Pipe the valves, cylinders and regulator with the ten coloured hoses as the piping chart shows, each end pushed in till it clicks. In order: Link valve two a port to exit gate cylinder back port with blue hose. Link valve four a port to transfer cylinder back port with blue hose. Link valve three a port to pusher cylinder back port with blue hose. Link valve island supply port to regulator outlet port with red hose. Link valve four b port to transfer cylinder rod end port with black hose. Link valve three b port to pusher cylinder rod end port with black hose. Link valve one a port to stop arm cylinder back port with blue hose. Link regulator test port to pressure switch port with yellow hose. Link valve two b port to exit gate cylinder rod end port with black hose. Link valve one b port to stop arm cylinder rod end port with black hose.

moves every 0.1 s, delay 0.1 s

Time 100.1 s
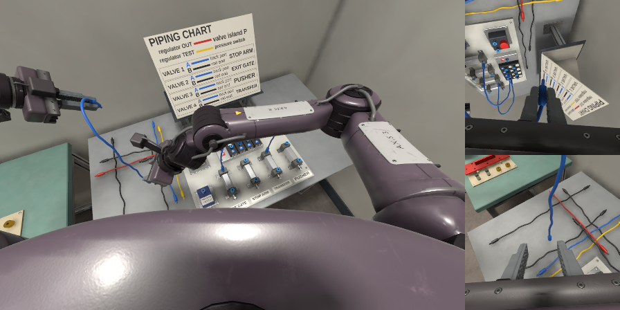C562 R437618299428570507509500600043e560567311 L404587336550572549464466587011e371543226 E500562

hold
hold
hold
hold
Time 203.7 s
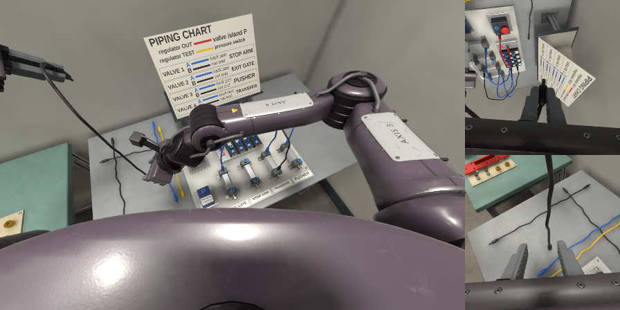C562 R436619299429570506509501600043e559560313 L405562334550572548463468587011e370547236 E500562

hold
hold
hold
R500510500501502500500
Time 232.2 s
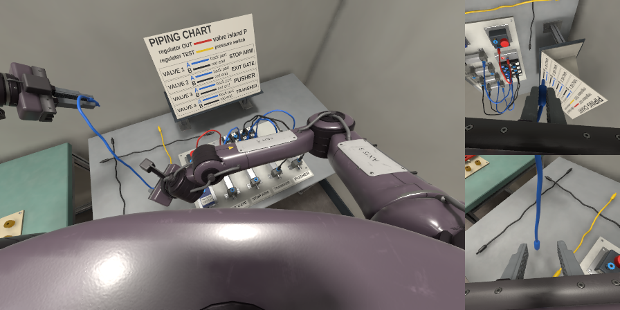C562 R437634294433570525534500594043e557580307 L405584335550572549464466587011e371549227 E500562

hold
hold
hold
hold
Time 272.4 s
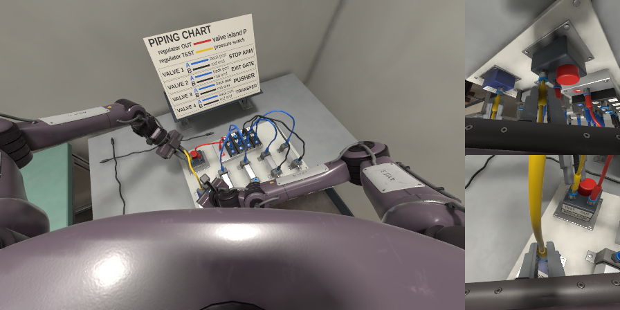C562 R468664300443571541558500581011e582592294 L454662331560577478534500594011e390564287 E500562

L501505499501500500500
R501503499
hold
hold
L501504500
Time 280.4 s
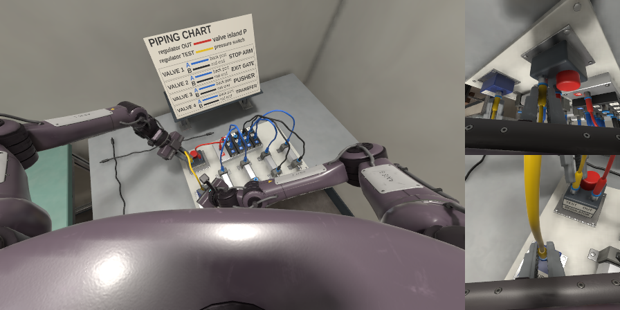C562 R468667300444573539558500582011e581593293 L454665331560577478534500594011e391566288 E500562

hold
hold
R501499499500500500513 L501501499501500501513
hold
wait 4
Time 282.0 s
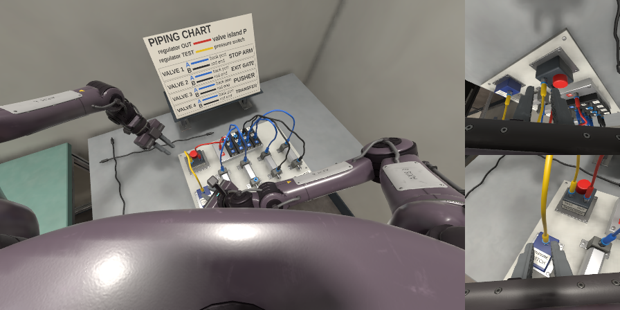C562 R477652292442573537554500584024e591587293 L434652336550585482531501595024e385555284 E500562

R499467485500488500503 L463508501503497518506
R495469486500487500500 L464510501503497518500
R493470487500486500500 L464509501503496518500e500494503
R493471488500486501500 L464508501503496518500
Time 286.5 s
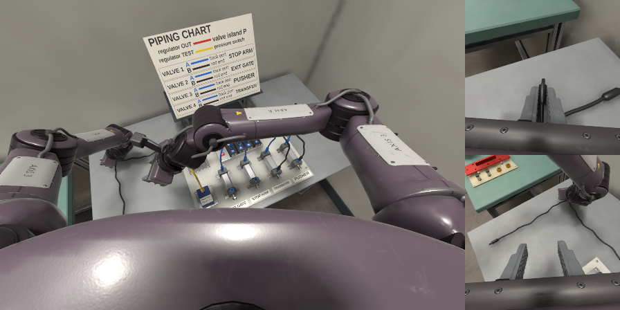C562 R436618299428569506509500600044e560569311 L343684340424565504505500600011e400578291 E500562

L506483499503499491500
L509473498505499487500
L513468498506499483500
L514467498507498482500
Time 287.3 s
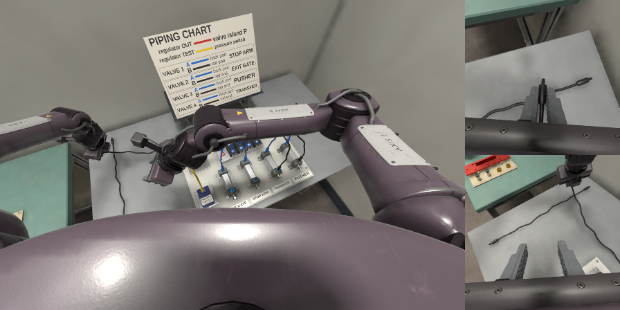C562 R437618299428569506509500600044e561569311 L353664339457589515499483599011e378556272 E500562

L515473498506499482500
L516472498506499482500
L517471498507498481500
L517469498506498482500
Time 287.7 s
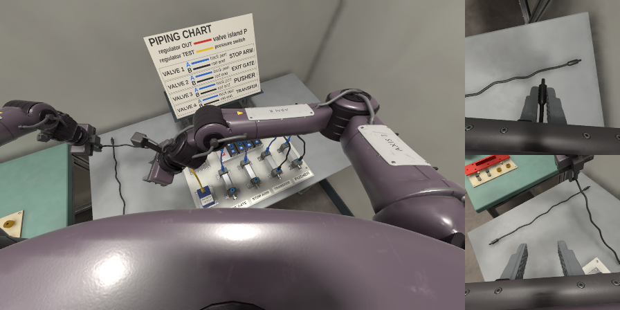C562 R437618299428569506509500600044e561569311 L360653339482596523491475596011e373551258 E500562

L518467497506499482500
L520463497507499482500
L522458497506499482500
L524452497506499483500
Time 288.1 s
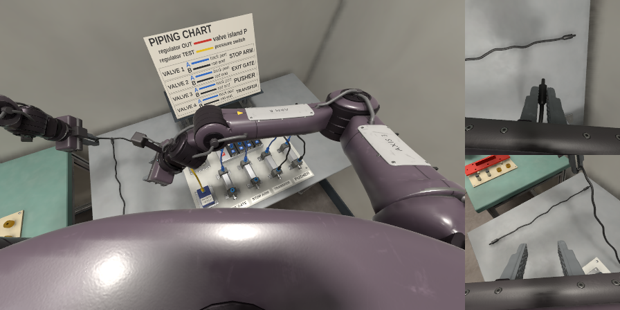C562 R437618299428569506509500600044e561569311 L367638338507594533481469593011e370549245 E500562

L526449496505499485500
L527448495504499488500
L527448495503500490500
L527449494502500492500
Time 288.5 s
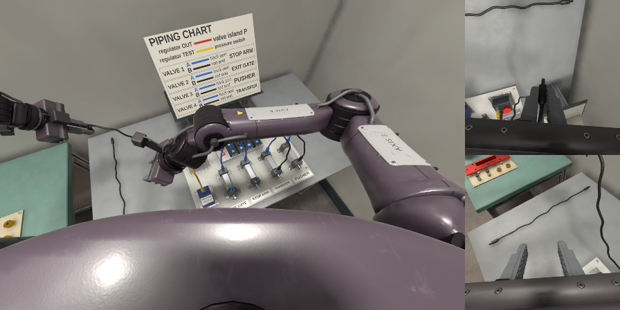C562 R437618299428569506509500600044e561569311 L378616337525588540473466590011e370549236 E500562

L526449494502500493500
Re498499500 L526449495502500493500e500503500
L526448495502500492500
L526448495502500492500
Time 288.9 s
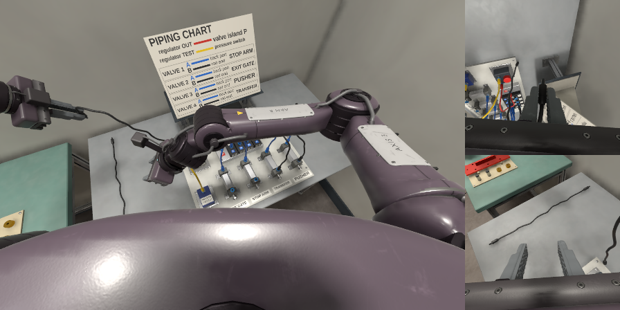C562 R437618299428569506509500600044e561569311 L389594335534583544469466589011e370549232 E500562

L526450494502500493500
L524454495502499494500
L521459496502499494500
Re498500500 L519464497502500495500e500491505
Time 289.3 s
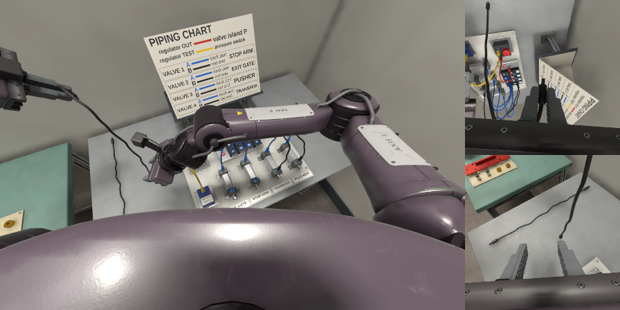C562 R437618299428569506509500600044e561569311 L399573333542578547465467587011e370549233 E500562

L516470497501501496500e500489502
L512479497501500497500e501492503
L506488498501500498500e501497502
hold
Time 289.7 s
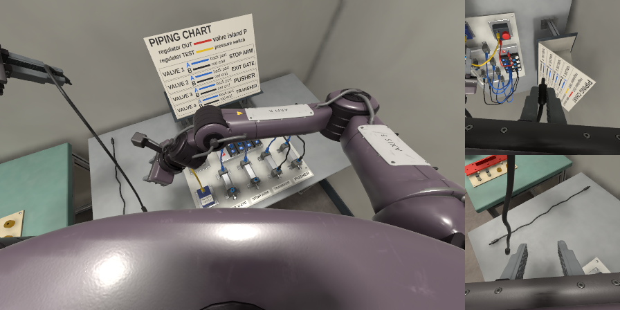C562 R437618299428569506509500600044e561569311 L405562333546575548463467587011e370546234 E500562

hold
hold
hold
hold
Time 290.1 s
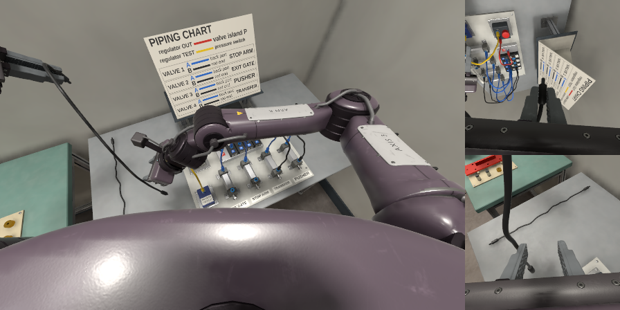C562 R437618299428569506509500600044e561569311 L405562333546574548463467587011e370545234 E500562

hold
hold
hold
hold
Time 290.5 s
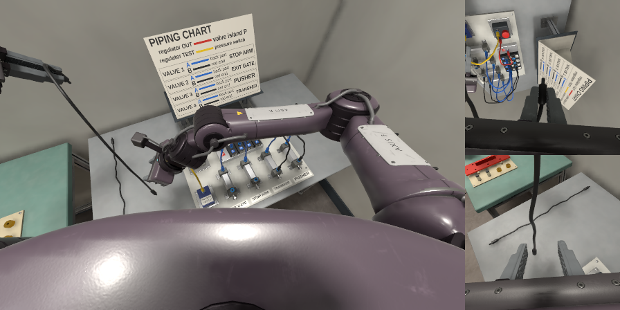C562 R437618299428569506509500600044e561569311 L404562333546574548463467587011e370545234 E500562

hold
hold
hold
hold
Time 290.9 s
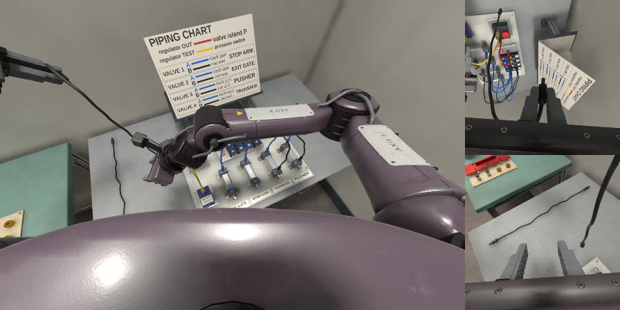C562 R437618299428569506509500600044e561569311 L404562333546574548463467587011e370545234 E500562

hold
hold
hold
hold
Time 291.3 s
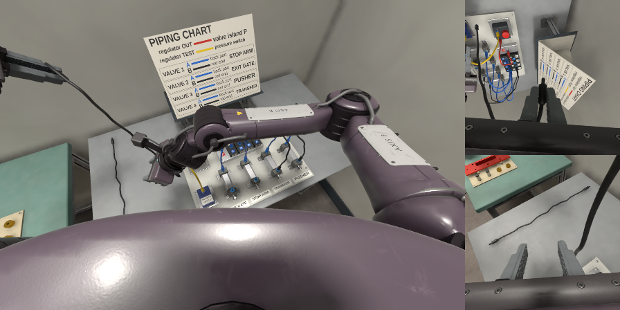C562 R437618299428569506509500600044e561569311 L404562333546574548463467587011e370545234 E500562

hold
hold
hold
hold
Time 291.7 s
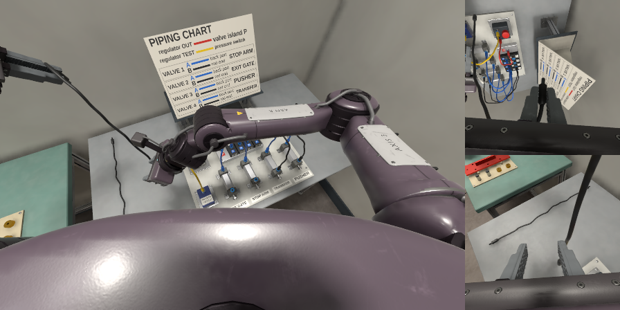C562 R437618299428569506509500600044e561569311 L404562333546574548463467587011e370545234 E500562

hold
hold
hold
hold
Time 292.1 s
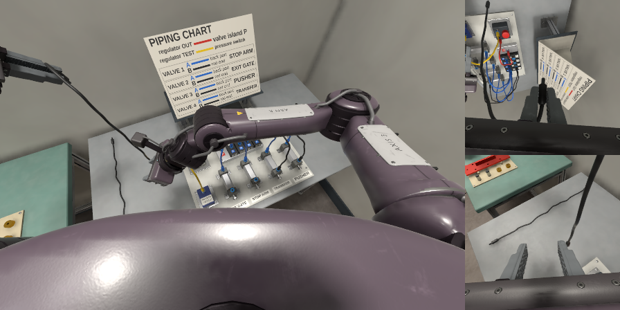C562 R437618299428569506509500600044e561569311 L404562333546574548463467587011e370545234 E500562

hold
hold
hold
hold
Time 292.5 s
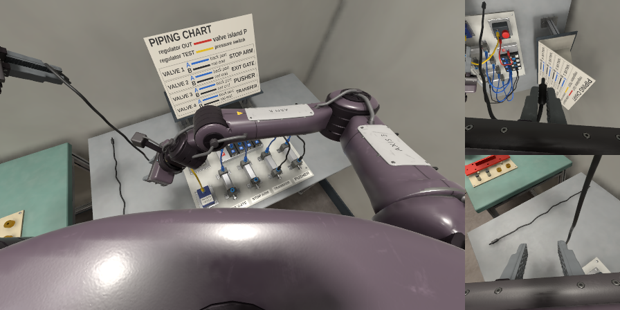C562 R437618299428569506509500600044e561569311 L404562333546574548463467587011e370545234 E500562

hold
hold
hold
hold
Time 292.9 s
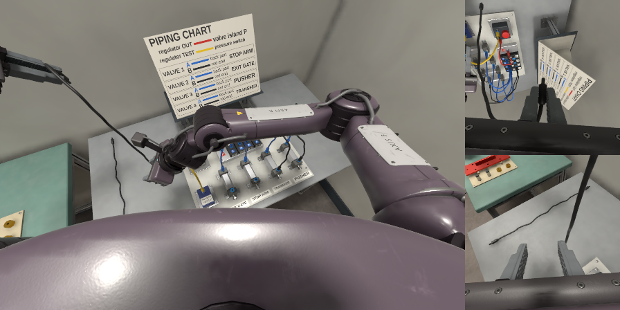C562 R437618299428569506509500600044e561569311 L404562333546574548463467587011e370545234 E500562

hold
hold
hold
hold
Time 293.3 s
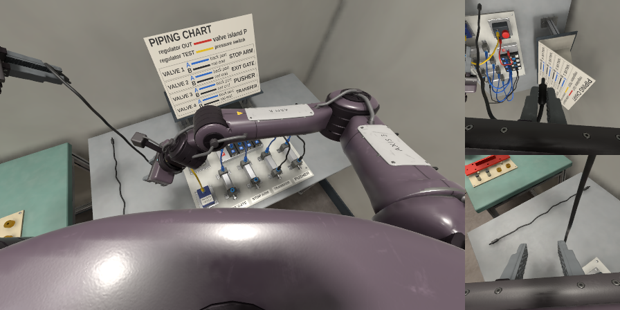C562 R437618299428569506509500600044e561569311 L404562333546574548463467587011e370545234 E500562

hold
hold
hold
hold
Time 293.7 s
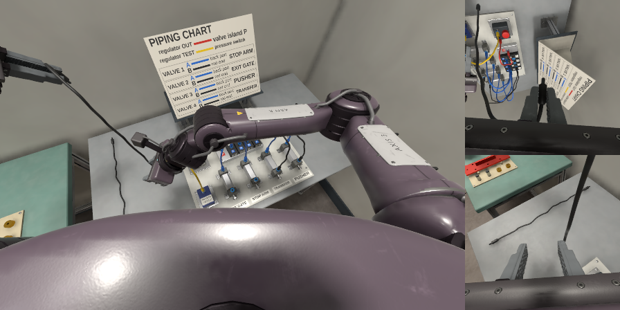C562 R437618299428569506509500600044e561569311 L404562333546574548463467587011e370545234 E500562

hold
hold
hold
hold
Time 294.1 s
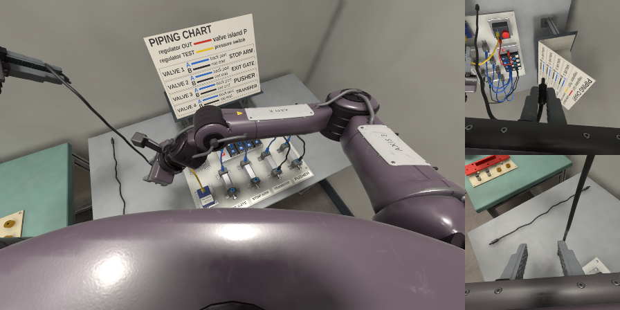C562 R437618299428569506509500600044e561569311 L404562333546574548463467587011e370545234 E500562

hold
hold
hold
hold
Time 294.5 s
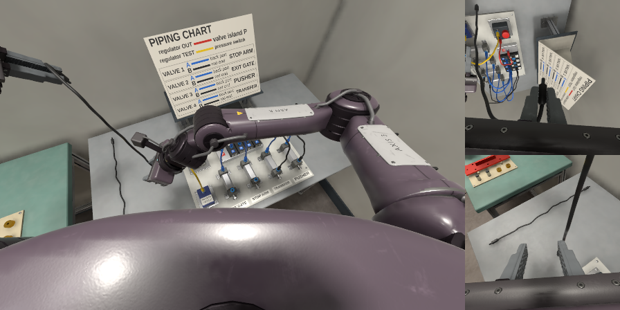C562 R437618299428569506509500600044e561569311 L404562333546574548463467587011e370545234 E500562

hold
hold
hold
hold
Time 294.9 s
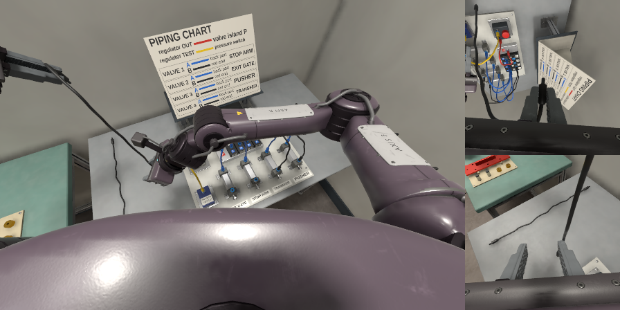C562 R437618299428569506509500600044e561569311 L404562333546574548463467587011e370545234 E500562

hold
hold
hold
hold
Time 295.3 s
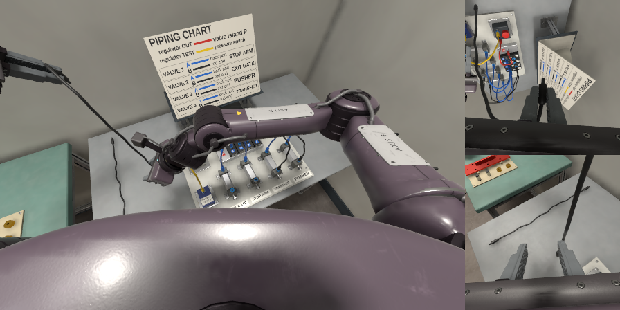C562 R437618299428569506509500600044e561569311 L404562333546574548463467587011e370545234 E500562

hold
R502491507500500500514
R503483515500500500526
R503482517
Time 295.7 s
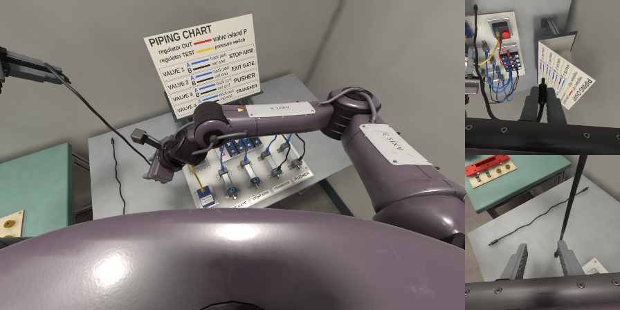C562 R437615301428569506509500600044e561568311 L404562333546574548463467587011e370545234 E500562

R502484514
R502491507
L502499498
R501499499
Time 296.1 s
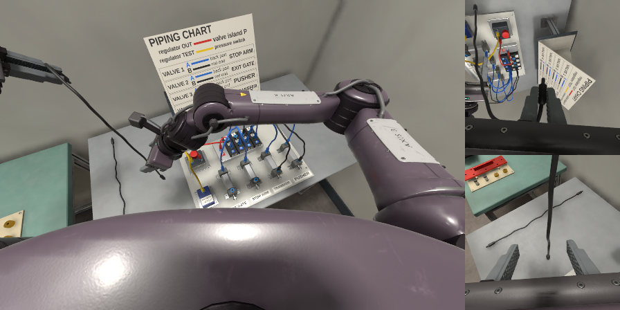C562 R437611306428569506509500600070e562564312 L405562332546574548463467587011e370545234 E500562

hold
hold
hold
hold
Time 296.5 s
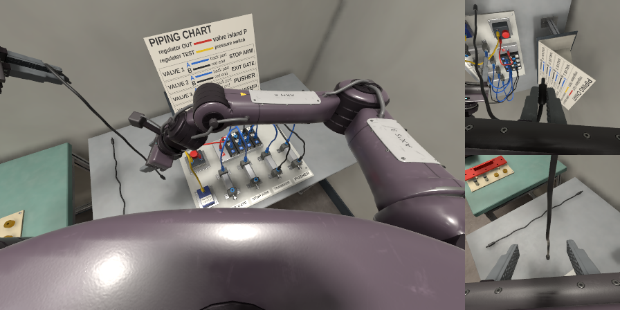C562 R437610307428569506509500600070e562564312 L405562332546574548463467587011e370545234 E500562

hold
hold
hold
hold
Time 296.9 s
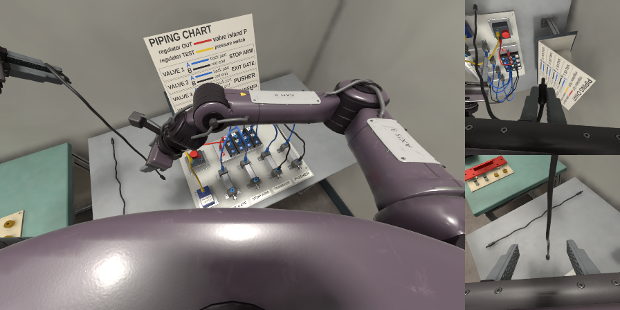C562 R437610306428569506509500600070e562564312 L405562332546574548463467587011e370545234 E500562

hold
hold
hold
hold
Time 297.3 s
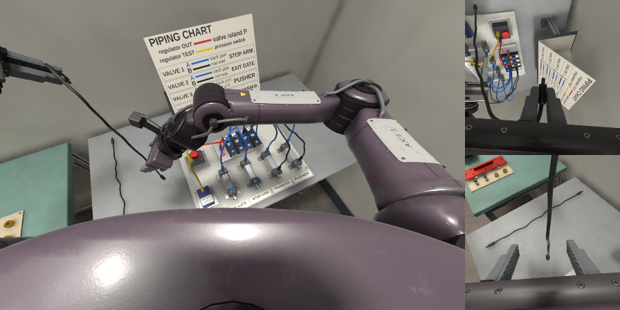C562 R437610306428569506509500600070e562564312 L405562332546574548463467587011e370545234 E500562

hold
hold
hold
R501510498500503500497
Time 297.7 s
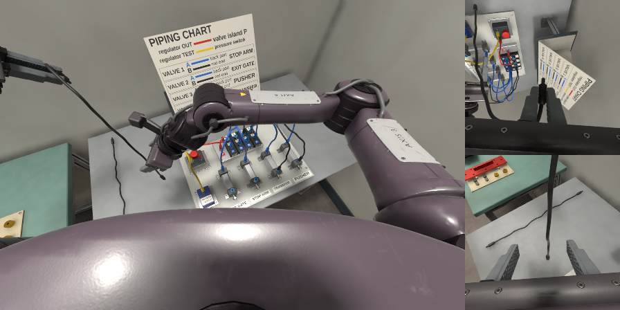C562 R437610306428569506509500600070e562564312 L405562332546574548463467587011e370545234 E500562

R500523498500507499491
R498536498501511499500
R497545498501513499492
R498549498500514498500
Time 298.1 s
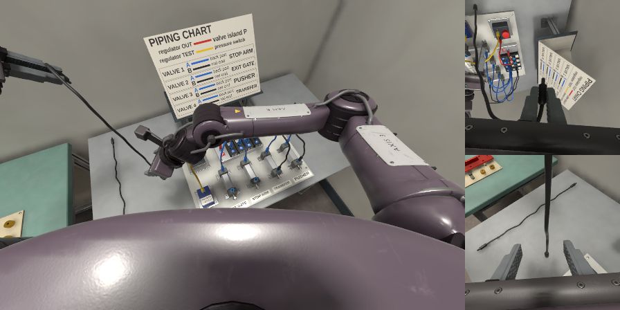C562 R436623306430570515521499598057e560569311 L405562332546574548463467587011e370545234 E500562

R498549498500514498494
R499549498501514498500
R499549497501514498495
R499548497500514499500
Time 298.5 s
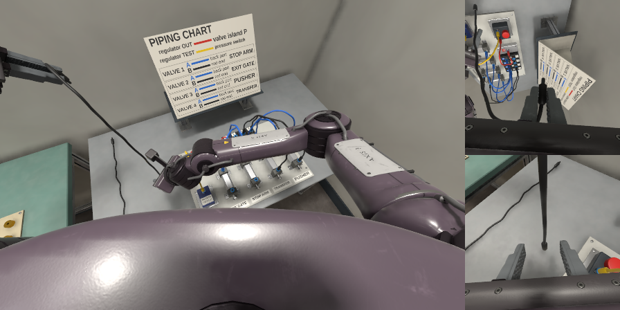C562 R435645306438572529541498591046e555580307 L405562332546574548463467587011e370545234 E500562

R499545498500513499500
R499535498501510499500
R500523498501507499500
R501511499
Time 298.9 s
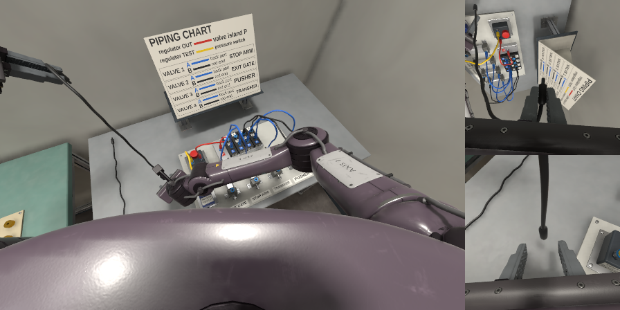C562 R434662305445573540556497583046e547588301 L405562333546574548463467587011e370545234 E500562

R501503499500501500497
R501500499500500501497
R501499499
R501499499500500500500
